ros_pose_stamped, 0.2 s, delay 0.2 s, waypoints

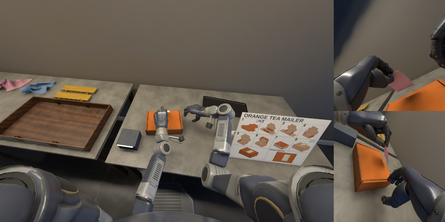R 531 -150 920, 16 22 -96, 56 78 27, 47, tips 15 16 124, 20 77 126, 4 78 126, -13 79 122, -28 80 109. L 534 19 980, 86 4 -50, -50 -2 -86, 0, tips 15 -41 125, 24 -52 125, 6 -53 125, -10 -43 56, -22 -42 51. Base. Head 0 52. Camera 108 -1 1525, 62 0 -78, 0 -100 0
right_pose: {position: {x: 0.5310, y: -0.1503, z: 0.9201}, orientation: {x: 0.303, y: 0.943, z: 0.132, w: 0.041}}
right_gripper: {position: 0.0468}
right_thumb: {thumb_x: 0.0148, thumb_y: 0.0157, thumb_z: 0.1243}
right_index: {index_x: 0.0205, index_y: 0.0772, index_z: 0.1256}
right_middle: {middle_x: 0.0041, middle_y: 0.0777, middle_z: 0.1256}
right_ring: {ring_x: -0.0128, ring_y: 0.0785, ring_z: 0.1216}
right_little: {little_x: -0.0277, little_y: 0.0805, little_z: 0.1092}
left_pose: {position: {x: 0.5338, y: 0.0185, z: 0.9804}, orientation: {x: -0.626, y: 0.600, z: -0.344, w: 0.361}}
left_gripper: {position: 0.0000}
left_thumb: {thumb_x: 0.0150, thumb_y: -0.0414, thumb_z: 0.1246}
left_index: {index_x: 0.0241, index_y: -0.0519, index_z: 0.1255}
left_middle: {middle_x: 0.0058, middle_y: -0.0533, middle_z: 0.1246}
left_ring: {ring_x: -0.0099, ring_y: -0.0429, ring_z: 0.0560}
left_little: {little_x: -0.0218, little_y: -0.0416, little_z: 0.0511}
base: {forward: 0.0000, left: 0.0000, turn_left: 0.000}
head: {pan: 0.000, tilt: 0.899}

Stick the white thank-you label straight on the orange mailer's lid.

right_pose: {position: {x: 0.5377, y: -0.1472, z: 0.9202}, orientation: {x: 0.290, y: 0.949, z: 0.119, w: 0.038}}
right_gripper: {position: 0.0463}
right_thumb: {thumb_x: 0.0149, thumb_y: 0.0156, thumb_z: 0.1243}
right_index: {index_x: 0.0204, index_y: 0.0774, index_z: 0.1256}
right_ring: {ring_x: -0.0129, ring_y: 0.0790, ring_z: 0.1213}
right_little: {little_x: -0.0277, little_y: 0.0806, little_z: 0.1088}
left_pose: {position: {x: 0.5339, y: 0.0079, z: 0.9709}, orientation: {x: -0.626, y: 0.600, z: -0.344, w: 0.361}}
left_thumb: {thumb_x: 0.0159, thumb_y: -0.0521, thumb_z: 0.1203}
left_index: {index_x: 0.0221, index_y: -0.0451, index_z: 0.1231}
left_middle: {middle_x: 0.0055, middle_y: -0.0489, middle_z: 0.1224}
left_ring: {ring_x: -0.0100, ring_y: -0.0432, ring_z: 0.0558}
left_little: {little_x: -0.0215, little_y: -0.0416, little_z: 0.0511}
base: {forward: 0.0010, left: 0.0004, turn_left: 0.000}
